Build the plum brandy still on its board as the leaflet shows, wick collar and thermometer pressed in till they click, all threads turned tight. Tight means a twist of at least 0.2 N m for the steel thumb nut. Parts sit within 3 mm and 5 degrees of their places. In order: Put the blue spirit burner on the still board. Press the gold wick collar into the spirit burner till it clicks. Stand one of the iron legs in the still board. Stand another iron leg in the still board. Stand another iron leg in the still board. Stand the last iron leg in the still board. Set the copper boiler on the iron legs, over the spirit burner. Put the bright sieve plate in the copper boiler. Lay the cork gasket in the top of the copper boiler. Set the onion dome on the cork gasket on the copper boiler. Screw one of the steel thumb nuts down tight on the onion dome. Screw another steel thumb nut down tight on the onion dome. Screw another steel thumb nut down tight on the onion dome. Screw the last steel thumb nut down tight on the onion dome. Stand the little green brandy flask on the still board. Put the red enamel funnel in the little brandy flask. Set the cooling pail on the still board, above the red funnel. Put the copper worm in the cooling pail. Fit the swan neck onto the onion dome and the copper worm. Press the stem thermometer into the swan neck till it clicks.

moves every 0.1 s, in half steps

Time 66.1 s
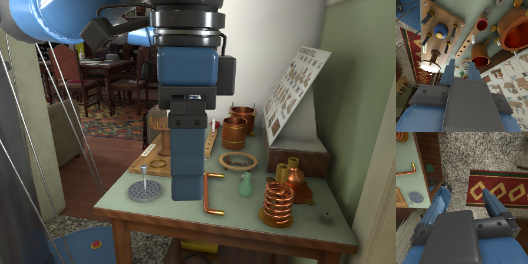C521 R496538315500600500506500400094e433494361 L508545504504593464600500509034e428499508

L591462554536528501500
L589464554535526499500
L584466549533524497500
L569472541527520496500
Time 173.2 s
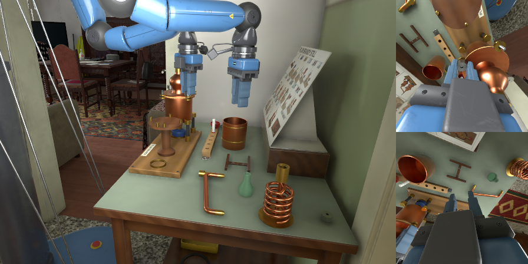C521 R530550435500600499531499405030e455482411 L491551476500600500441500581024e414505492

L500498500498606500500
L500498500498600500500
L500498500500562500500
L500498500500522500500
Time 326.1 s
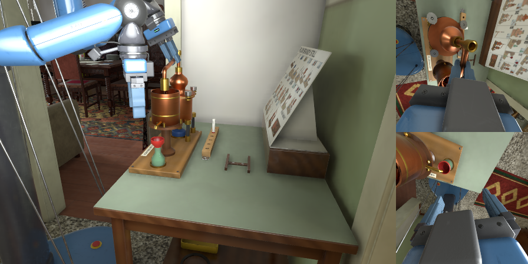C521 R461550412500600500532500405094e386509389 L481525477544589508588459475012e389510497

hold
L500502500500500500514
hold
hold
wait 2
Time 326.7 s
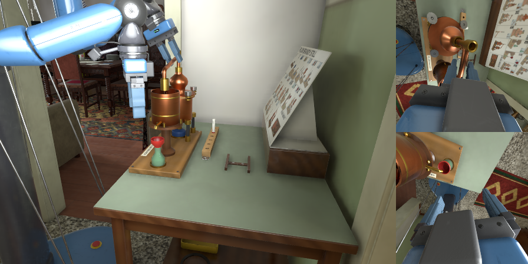C521 R461550412500600500532500405094e386509389 L481526477544589508588459475026e389510497

hold
L494488499
L486470498
L490452499504510499500
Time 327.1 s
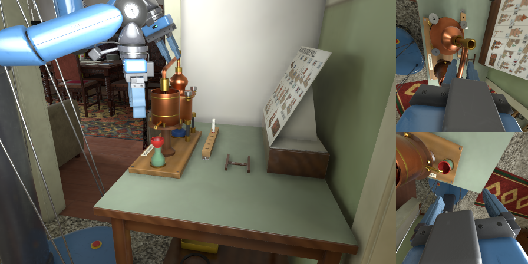C521 R461550412500600500532500405094e386509389 L480521477544589508587459474026e389510497

L508438503511530496500
L533440511517550496500
L560458519522566499500
L579488524524574502500
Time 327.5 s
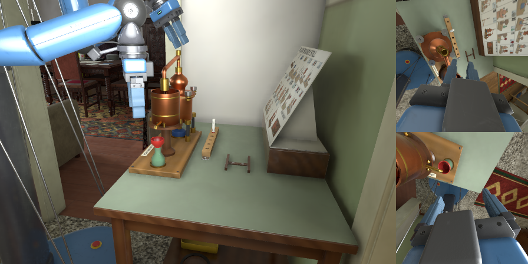C521 R460550412500600500532500405094e386509389 L489511479548588501568464436026e398509495

L589514529522574503500
L586536533518572505500
L580550536514568502500
L569560539510566499500
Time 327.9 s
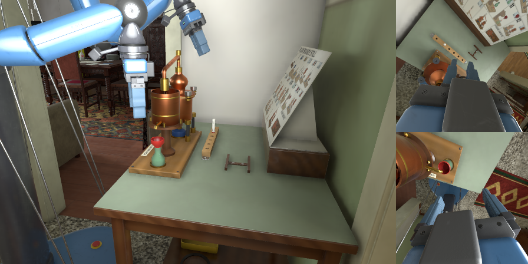C521 R461550412500600500532500405094e386509389 L507519487543590487525475407026e411506497

L561568539507564495500
L553576540503562490500
L544582541502560486500
L535588538501560482500
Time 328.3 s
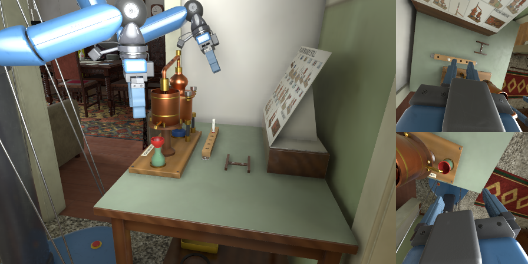C521 R461550412500600500532500405094e386509389 L518536496539587470478477405026e418504502

L524594530499560478500
L513598522498558471500
L502598514499556467500
L490596502499552467500
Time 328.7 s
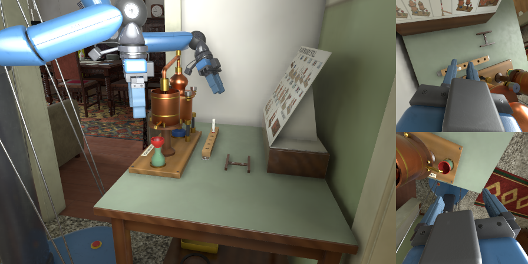C521 R461550412500600500532500405094e386509389 L521557500540578451436486425026e421503507

L481590491499544467500
R500500500 L480574485500536472500
L480552483501526480500
L486528488500514488500
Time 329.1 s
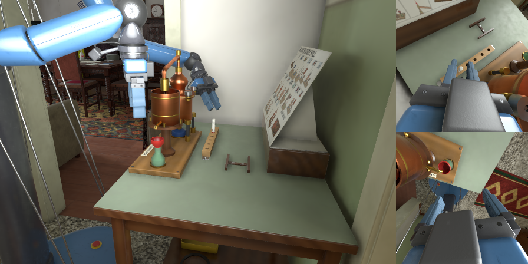C521 R461550412500600500532500405094e386509389 L517571497540570441418499443026e422502509

L493512495499506494500
L498502498500502498500
hold
hold
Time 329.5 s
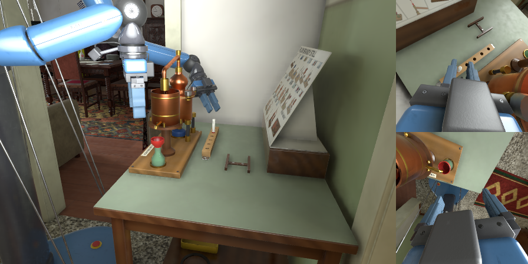C521 R461550412500600500532500405094e386509389 L517572497541569440417500444026e422502509

L500520500
L500540500502500502500
L500546500
L500544500
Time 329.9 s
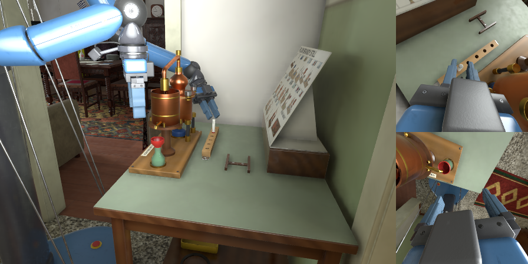C521 R461550412500600500532500405094e386509389 L517580496540570441417499444026e426500510

L500538502
L500530502
L498516500
L498504500
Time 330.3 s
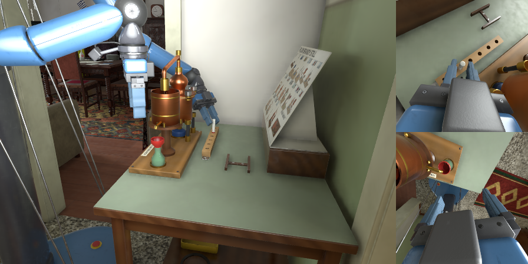C521 R461550412500600500532500405094e386509389 L517586497540570441417500444026e432496512

hold
L500498500500500500474
hold
hold
L500500500
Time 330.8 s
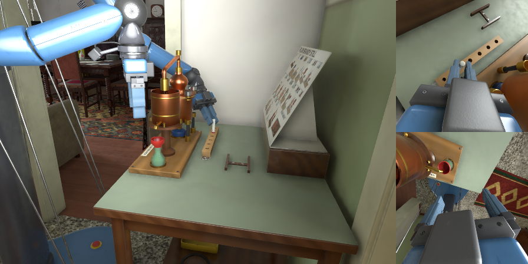C521 R461550412500600500532500405094e386509389 L517585497540570441417500444012e432496512

hold
hold
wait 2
L500480500
L504454501500502498500
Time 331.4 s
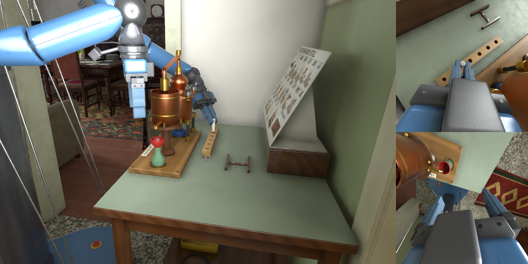C521 R461550412500600500532500405094e386509389 L517584497540570441417500444011e430497512

L514428500503506494500
L524408502505510493500
L515398496509512495500
L497396492510510499500
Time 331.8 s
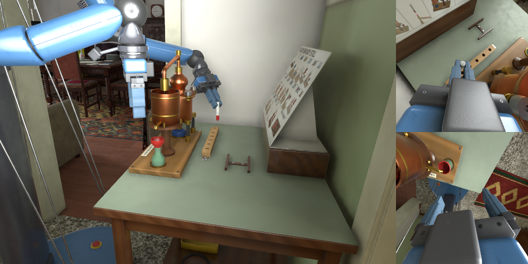C521 R461550412500600500532500405094e386509389 L520565497539571441414505449011e424501509

L472402484509504505500
L451408479506498511500
L440410479502492512500
L440410481499486510500
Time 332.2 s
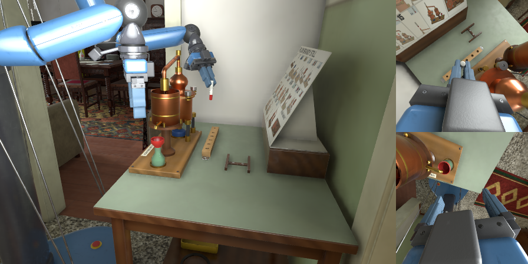C521 R461550412500600500532500405094e386509389 L511544493535577446415503448011e413506505

L448406484495482503500
L457400488494482499500
L463396490491484495500
L465396493489484490500
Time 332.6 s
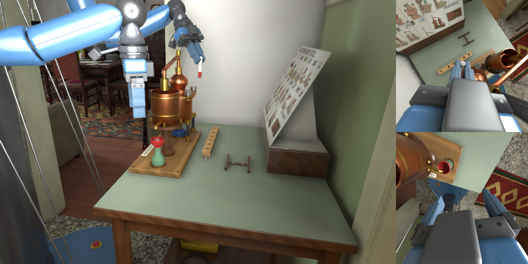C521 R461550412500600500532500405094e386509389 L501522491543574449423501437011e404508503

L460398494490486488500
L456402496492488489500
L448418496493488493500
L442436495494488499500
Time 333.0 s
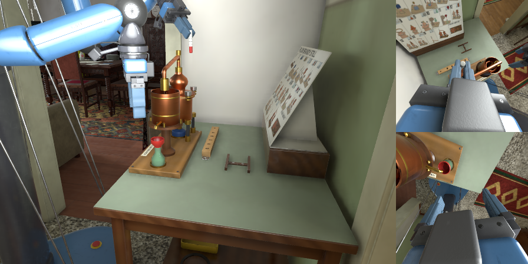C521 R461550412500600500532500405094e386509389 L491502490554568450430503429011e397509501

L446468496497490504500
L458494498501492508500
L478502501
L494502501
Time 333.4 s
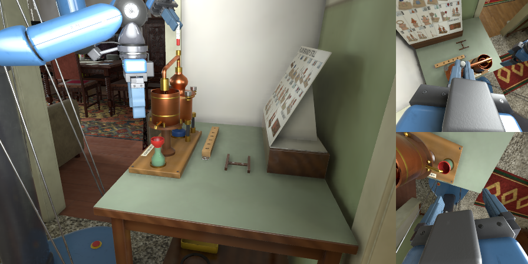C521 R461550412500600500532500405094e386509389 L482498489554570453435500424011e392510500

hold
hold
hold
hold
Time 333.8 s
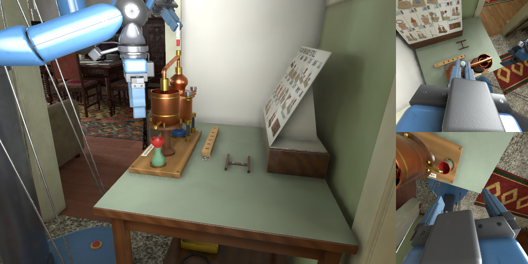C521 R461550412500600500532500405094e386509389 L482498490554570453434500425011e392510500

L500514498
L503526496500500502500
L502530498
L500526500
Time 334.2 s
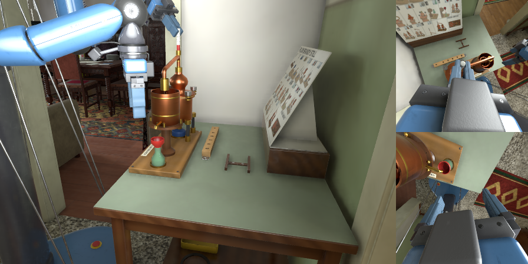C521 R461550412500600500532500405094e386509389 L482503489553570453434499425011e390510499

L500514500
hold
L500502500
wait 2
L500506498
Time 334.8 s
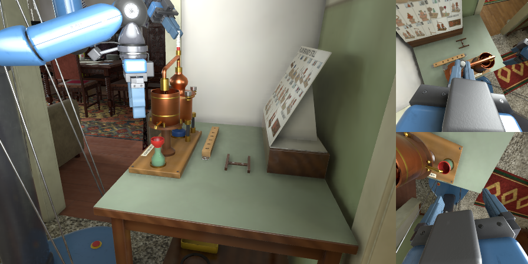C521 R461550412500600500532500405094e386509389 L482504489554570453434499425011e388510499

L500512498
L500516498
L502520498
L502522498
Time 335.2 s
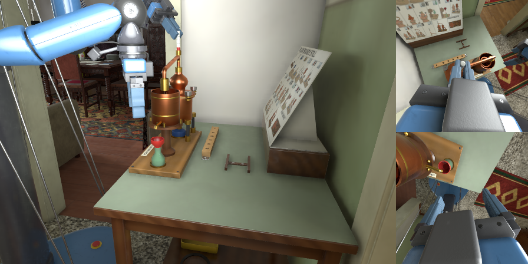C521 R460549412500600500532500405094e386509389 L482504489555569453434500424011e387510498

L505522497
L505524497
hold
hold
L502514498
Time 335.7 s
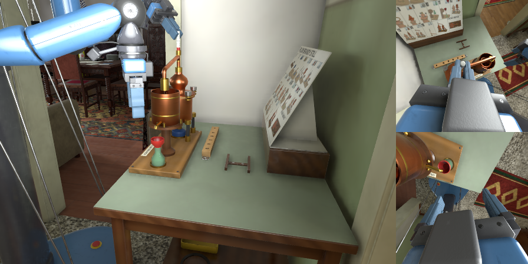C521 R460550412501600500532500405094e386509389 L482504489556568453435501424011e387510498

L502506498
L502500498
L500494500
L498492500
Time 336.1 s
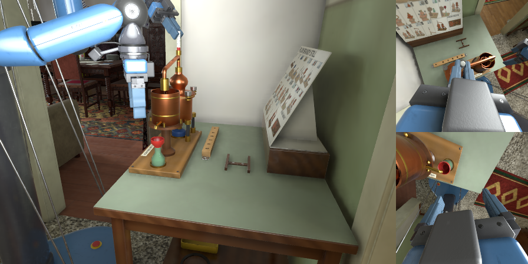C521 R461550412500600500531500405094e386510389 L483504489554570453434499424011e389510499

hold
hold
hold
hold
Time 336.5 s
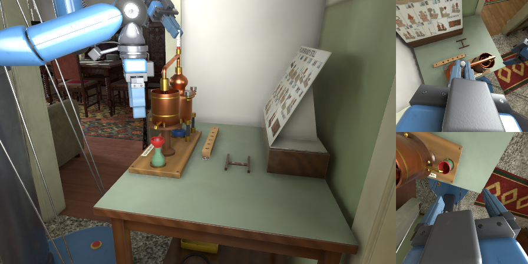C521 R461550412500600500532500405094e386510389 L482504489554570453434500424011e389510499

L500502500
L498504500
L498504500
L498504502
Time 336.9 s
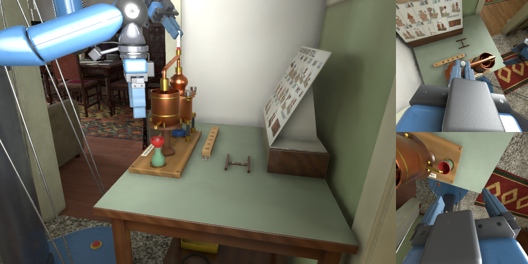C521 R461550412500600500532500405094e386509389 L482504489554570453434500424011e388510499

hold
hold
hold
L500500500500500502511
hold
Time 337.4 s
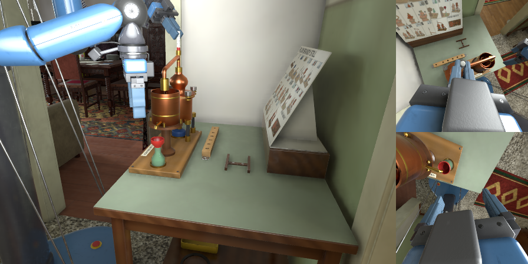C521 R461550412500600500532500405094e386509389 L482504489554570453434499424011e388510499

L498500500
hold
hold
L500500500
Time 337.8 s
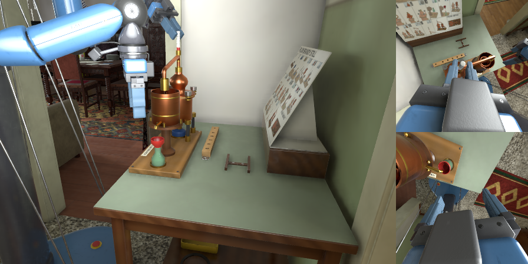C521 R461550412500600500532500405094e386509389 L482504489554570453434499424022e388510499

R492500499 L500490500
R477500495 L500472500
R463500488 L497462508
R454500483 L487462518
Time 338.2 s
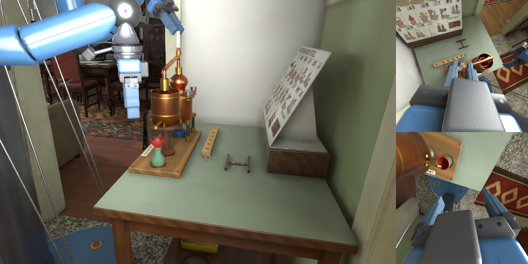C521 R456550411500600500532500405094e382509387 L482500490553570453434499425022e392510500

R456500485 L474474539500500500540
R465500491 L460496563500500500540
R481500495 L455518570500500500540
L461534561500500500540
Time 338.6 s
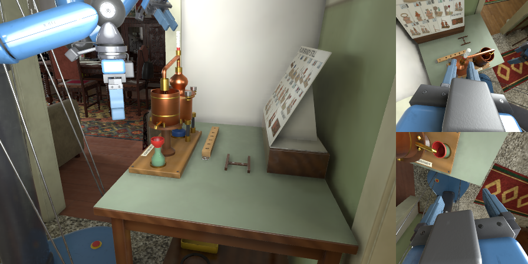C521 R449550409500600500532500405094e374508385 L474498501554570453434499424034e390510500

R498500500 L474540541500500500540
L489538521500500500540
R500500498 L497526506500500500531
L500510500
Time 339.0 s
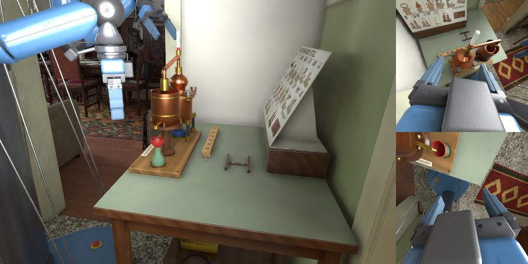C521 R449550408500600500532500405094e374508385 L471505507554569452434499425092e385510497

hold
hold
hold
hold
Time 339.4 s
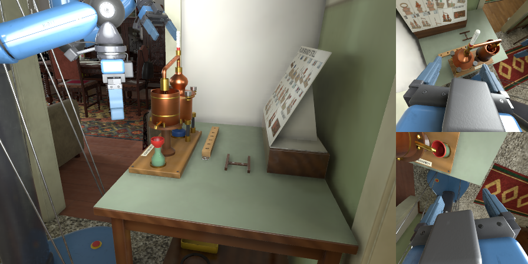C521 R449550408500600500532500405094e374508385 L471506507554569452434499425094e385510497

hold
L500500500
hold
hold
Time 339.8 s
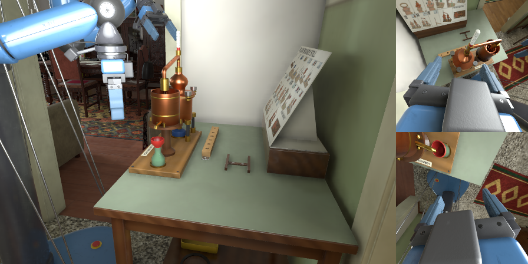C521 R449550408500600500532500405094e374508385 L471506507554569452434499425094e385510497

hold
hold
hold
hold
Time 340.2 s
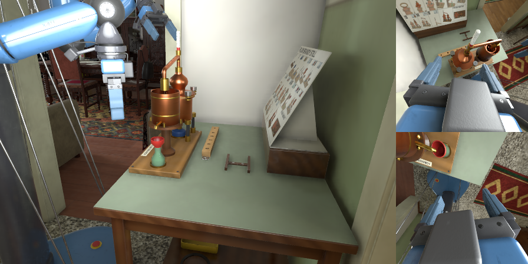C521 R449550408500600500532500405094e374508385 L471506507554569452434499425094e385510497

done
